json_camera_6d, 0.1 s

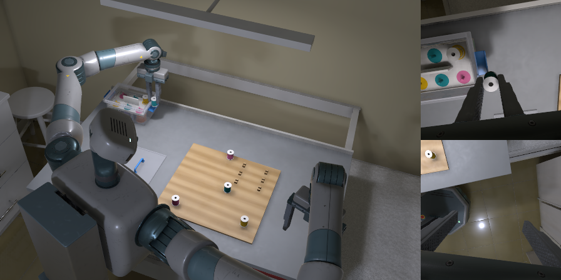R 273 278 1274, -5 72 69, 77 47 -44, 128. L -252 -184 2039, -4 73 68, 94 26 -22, 28. Base. Camera 1431, 4 -72 -69
{"right": {"position": [0.273, 0.278, 1.274], "rotation": [0.642, -0.508, 0.575, 0.765, 0.470, -0.440], "gripper": 0.128}, "left": {"position": [-0.252, -0.184, 2.039], "rotation": [0.344, -0.633, 0.693, 0.938, 0.264, -0.225], "gripper": 0.028}, "base": [0.000, 0.000, 0.000]}

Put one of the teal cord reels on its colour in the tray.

{"right": {"position": [0.273, 0.278, 1.274], "rotation": [0.642, -0.508, 0.574, 0.765, 0.469, -0.440], "gripper": 0.128}, "left": {"position": [-0.308, -0.223, 2.076], "rotation": [0.343, -0.638, 0.690, 0.938, 0.267, -0.220], "gripper": 0.000}, "base": [0.000, 0.000, 0.000]}
